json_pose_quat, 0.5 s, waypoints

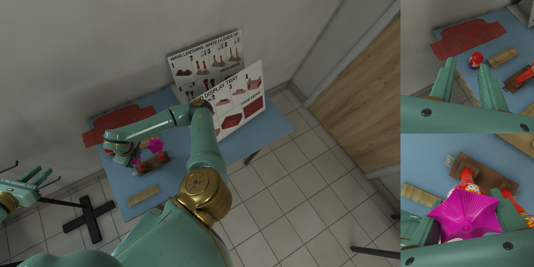R 378 -214 167, 0 -1 -100, 32 -95 1, 60. L 529 19 300, 38 -75 -54, -89 -45 0, 30. Base. Camera 23 -175 997, 24 -33 -91, -78 -63 3
{"right": {"position": [0.378, -0.214, 0.167], "rotation": [0.003, 0.987, 0.163, -0.002], "gripper": 0.060}, "left": {"position": [0.529, 0.019, 0.300], "rotation": [0.254, 0.747, -0.459, 0.409], "gripper": 0.030}, "base": [0.000, 0.000, 0.000]}

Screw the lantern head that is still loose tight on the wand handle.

{"right": {"position": [0.378, -0.212, 0.165], "rotation": [0.001, 0.993, 0.116, -0.002], "gripper": 0.050}}
